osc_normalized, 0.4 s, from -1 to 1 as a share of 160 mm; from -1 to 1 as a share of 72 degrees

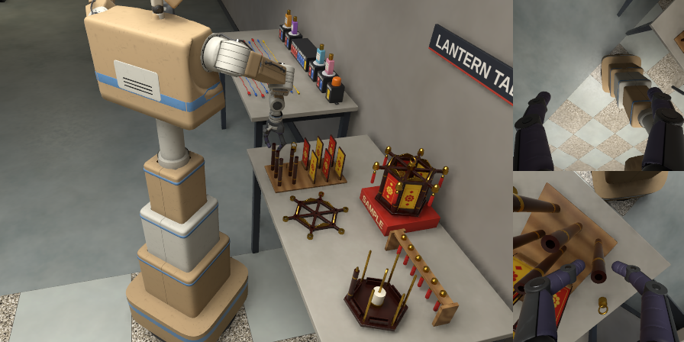R 410 -242 141, 0 0 -100, 15 99 0, 35, tips 0 -26 146, 0 26 146. L 352 281 572, 0 0 -100, 0 -100 0, 126, tips 0 75 146, 0 -74 147. Base. Camera -992 -959 1231, 68 39 -62, 51 -86 2

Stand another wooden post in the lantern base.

[-0.004, 0.004, 0.000, 0.000, 0.000, 0.000, 0.63, 0.000, 0.045, 0.000, 0.000, -0.039, 0.001, 0.000, 0.000, 0.000, 0.000, 0.000, 0.000, -1.00, 0.000, 0.000, 0.000, 0.000, 0.000, 0.000, 0.000, 0.000, 0.000]
